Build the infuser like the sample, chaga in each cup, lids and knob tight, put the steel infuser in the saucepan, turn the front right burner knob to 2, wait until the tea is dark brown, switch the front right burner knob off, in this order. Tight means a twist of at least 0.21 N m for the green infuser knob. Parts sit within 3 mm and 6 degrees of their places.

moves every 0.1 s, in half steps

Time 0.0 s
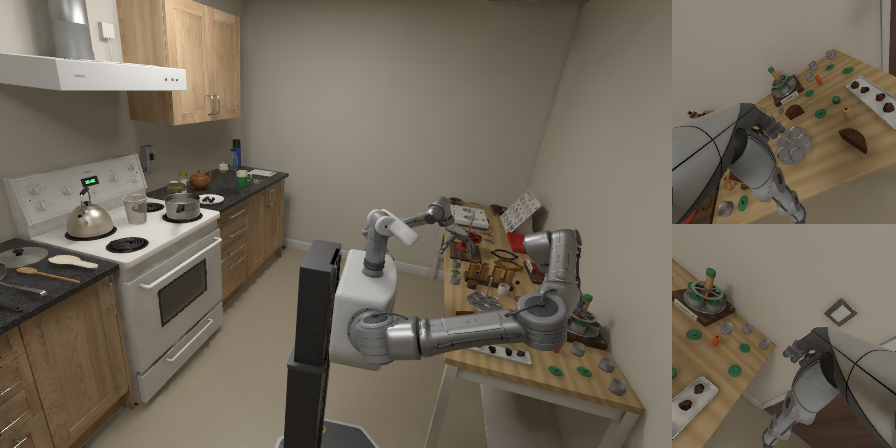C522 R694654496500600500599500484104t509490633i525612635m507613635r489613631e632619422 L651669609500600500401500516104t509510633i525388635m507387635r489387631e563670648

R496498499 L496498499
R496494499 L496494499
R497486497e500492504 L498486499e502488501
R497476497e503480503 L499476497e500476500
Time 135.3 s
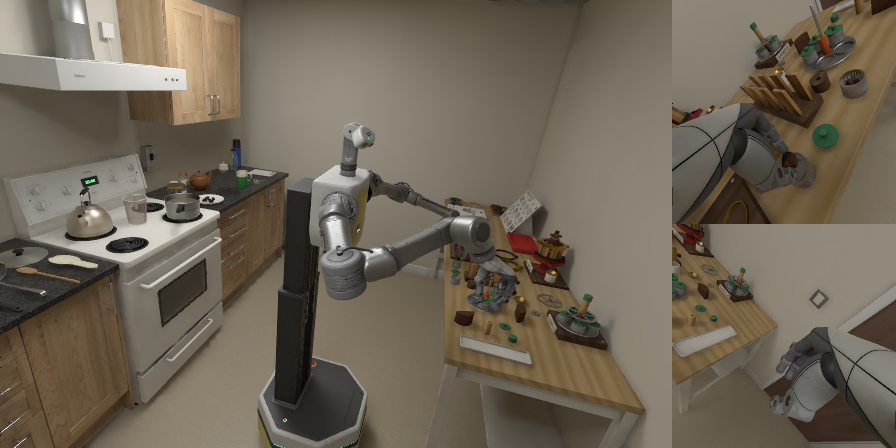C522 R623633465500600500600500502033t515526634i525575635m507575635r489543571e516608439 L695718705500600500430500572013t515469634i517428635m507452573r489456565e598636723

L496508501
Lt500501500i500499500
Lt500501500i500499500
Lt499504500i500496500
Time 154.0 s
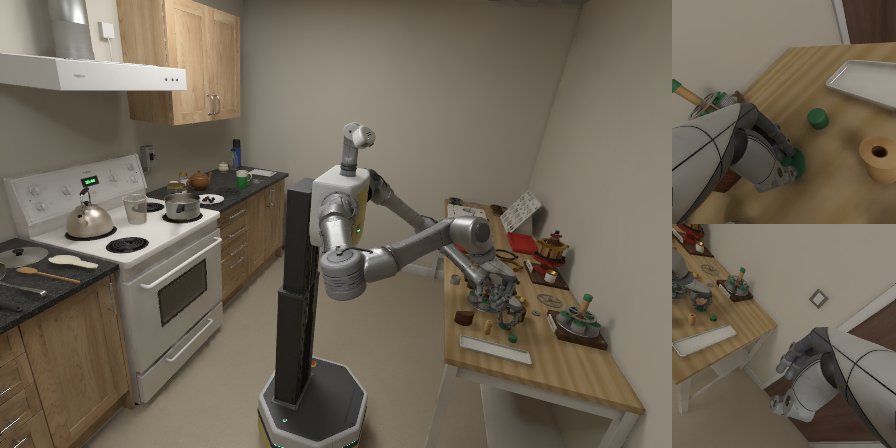C522 R623633464500600500600500502033t515526634i525575635m507575635r489543571e515607439 L707728571500600500414500551013t516467634i526439635m507436635r489457571e626658647

Lt501496500i500504500m500505500
Lt500501500i500505500m500503500
Lt500495498i499502499m499502498
Lt501489497i499503498m499504497r500500497
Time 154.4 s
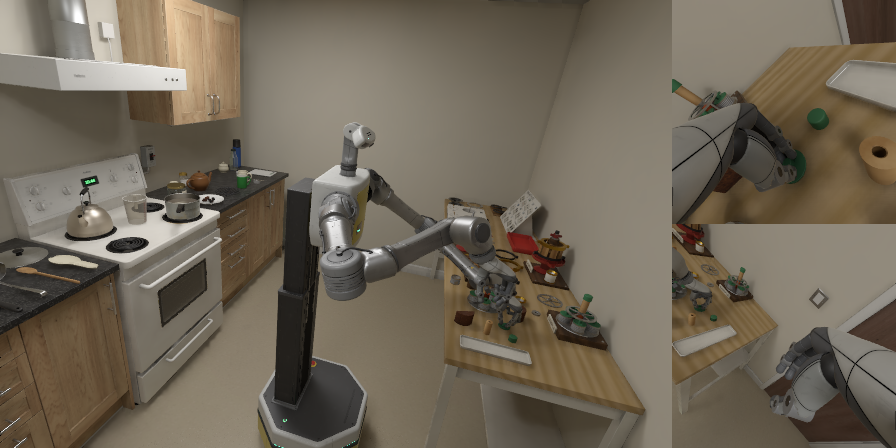C522 R623633464500600500600500502033t515526634i525575635m507575635r489543571e516607439 L707728571500600500414500551009t516466634i526443636m507440636r489457571e626657647

Lt502484495i499503497m499505497
Lt501486496i499505498r500500497
L499492502t501488496i498506498m500506497r500500497
L497482503t500489497m500507497r500500497
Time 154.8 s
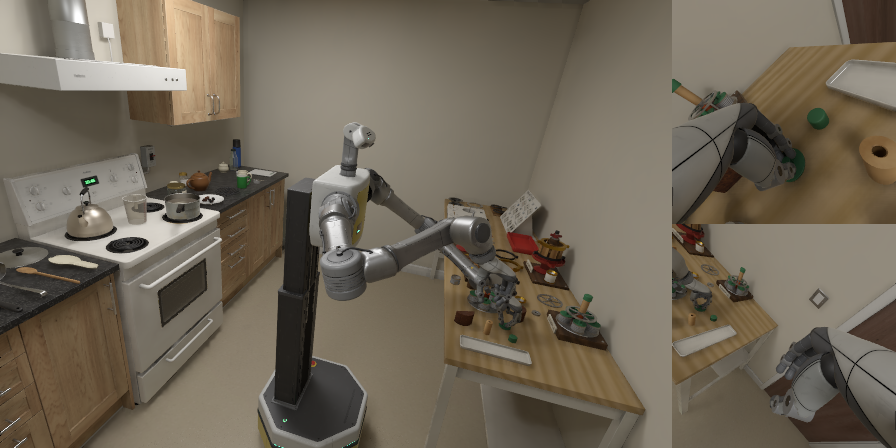C522 R623633464500600500600500502033t515526634i525575635m507575635r489543571e516607439 L707728571500600500414500551006t516462633i526442635m506439635r489457568e626657648

L493456506t500489497r500500497
L487434514t500488497i499506498r500499497e515474539
L463430539t500488496r500499497e508478574
L438442567t500488496r500499497e492488606
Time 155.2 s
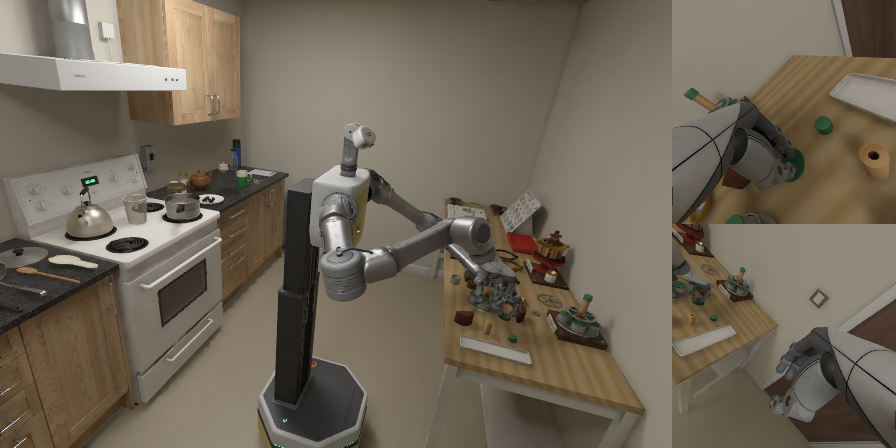C522 R623634464500600500600500502033t515526634i525575635m507575635r489543571e516607439 L704716574501600500414501551005t516463634i525443635m507440635r489456563e628654658

L422464586t500488496r500499498e476498615
L416484592t500488496e465504614
L416498594t500488496r500498499e457504607
L419504597t500488496e450498605
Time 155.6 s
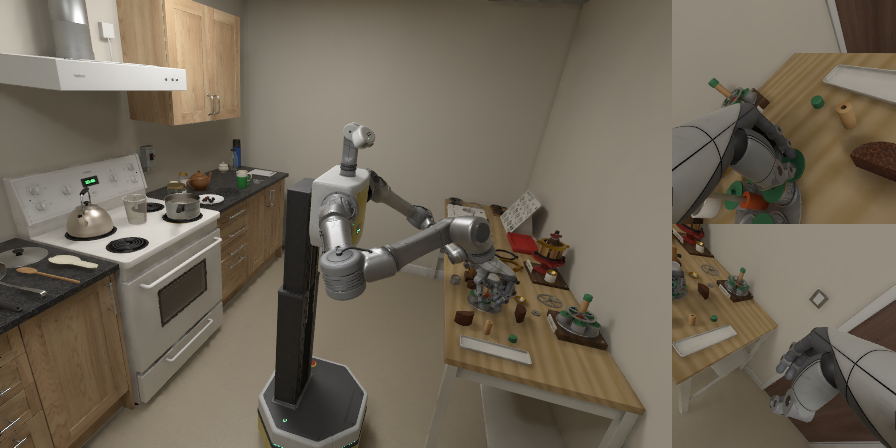C522 R623633465500600500600500502033t515526634i525575635m507575635r489543571e515608439 L689711591502600500414502551005t516463634i526443635m507440635r489455561e620655684

L432504606t500488496e448488604
L447504615t500488496e447478602
L467504621t499488496e450466595
L485504625t499488496e453454586
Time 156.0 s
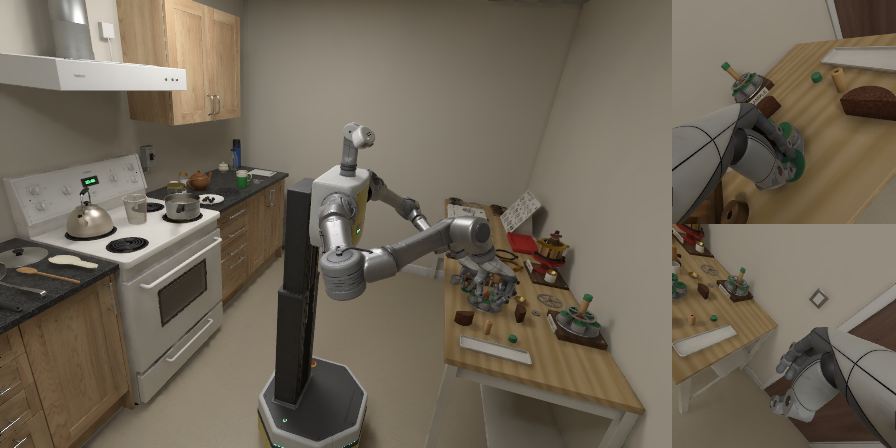C522 R623633464500600500600500502033t515526634i525575635m507575635r489543571e516608439 L675712617501600500414501551005t516463634i526443635m507440635r489453560e608650707

L500504625t499488496e458448574
L510504624t499488496
L515504620t499488496
L516502616t499488496
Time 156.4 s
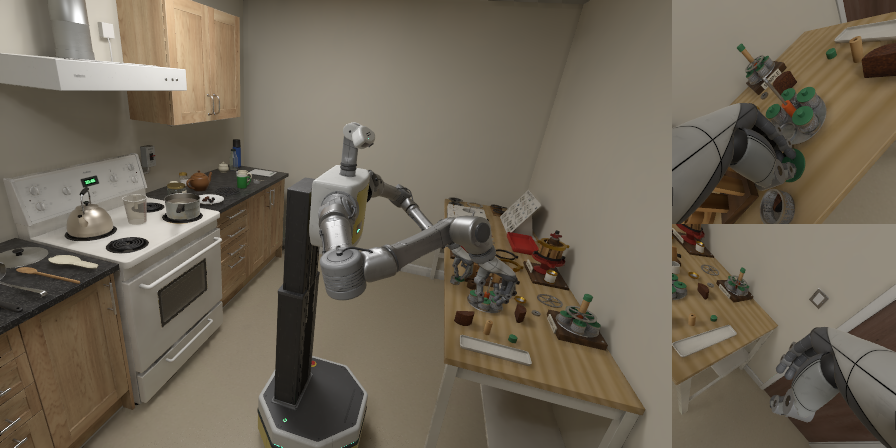C522 R623633465500600500600500502033t515526634i525575635m507575635r489543571e516608439 L677713644500600500414500551005t516463634i526443635m507440635r489453560e599639722

L511504592t499488496
L508508566t499488496
L503506534t499488496
Lt499488496
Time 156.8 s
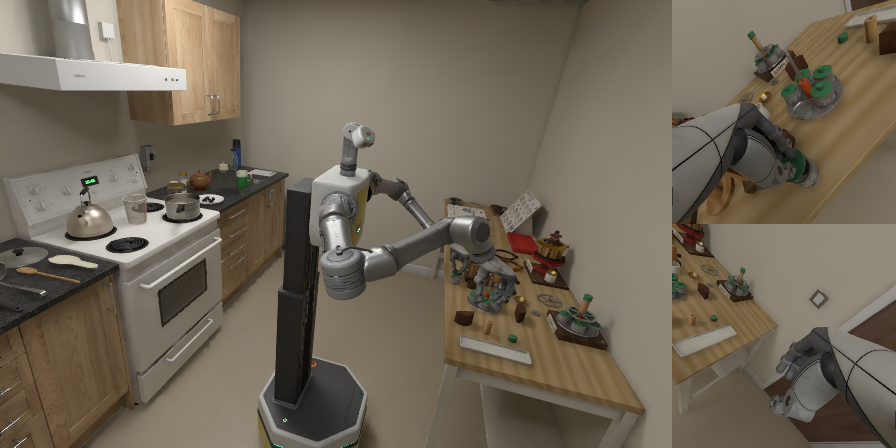C522 R623633465500600500600500502033t515526634i525575635m507575635r489543571e516608439 L679715659500600500414500551005t516463634i526443635m507440635r489453560e595633727

Lt499488496
Lt498488496
Lt498488496
Lt498488496
L498498499t498488496
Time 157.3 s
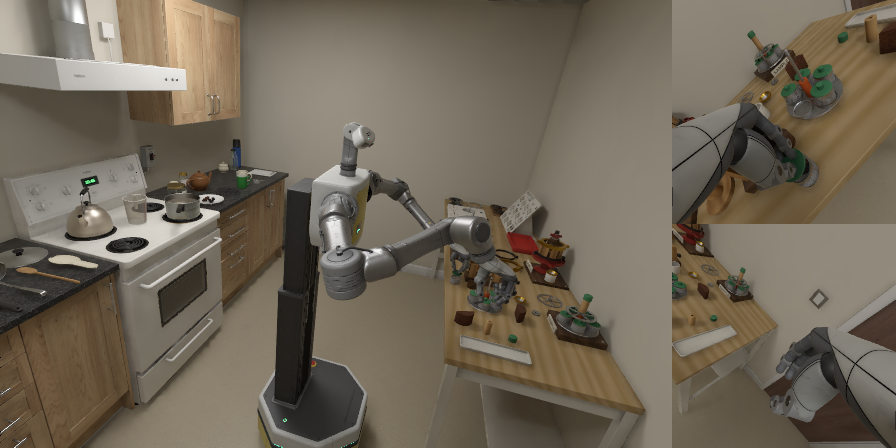C522 R623633465500600500600500502033t515526634i525575635m507575635r489543571e516608439 L679715659500600500414500551005t516463634i526443635m507440635r489453560e595633727

L497498497t498488496
Lt498488496
Lt498488496m500506498
Lt498488496
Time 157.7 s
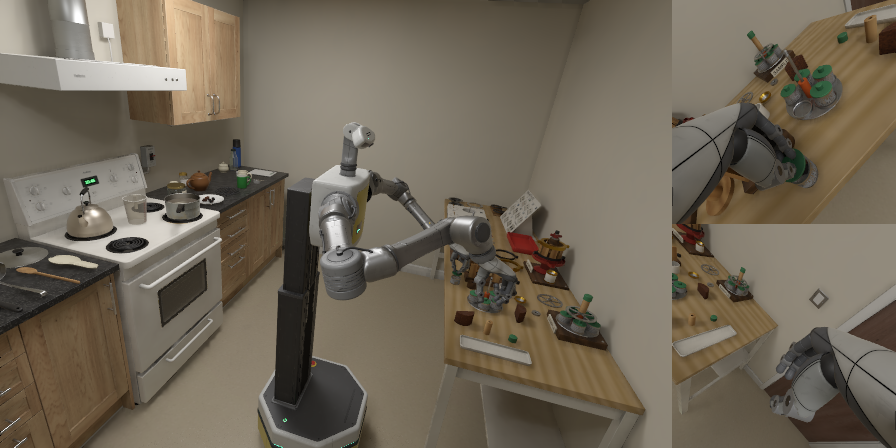C522 R623633465500600500600500502033t515526634i525575635m507575635r489543571e516608439 L679715658500600500414500551005t516463634i526443635m507440635r489453560e595633727

Lt498488496
L498504501t498488496
L498514501t498488496
L498518501t498489496
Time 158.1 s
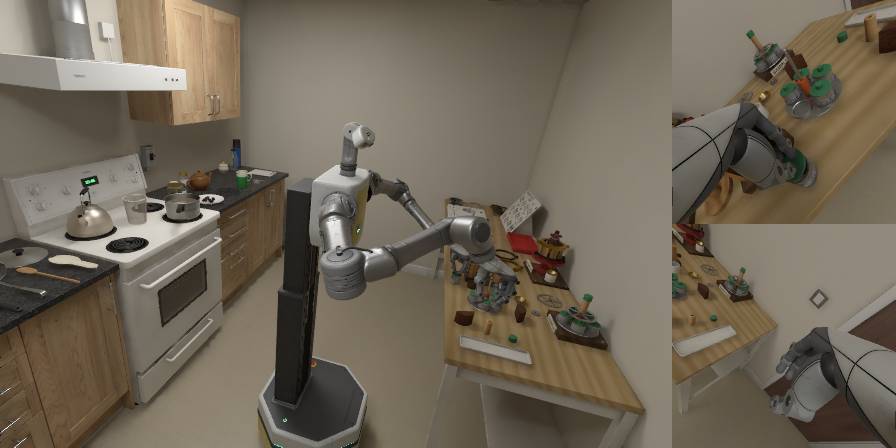C522 R623633465500600500600500502033t515526634i525575635m507575635r489543571e516608439 L679716658500600500414500551006t516463634i526443635m507439635r489453560e595634726

L499514502t498489496
L499510502t497488496
L498510501t498487496i498506498m499507497
L498514499t498487496
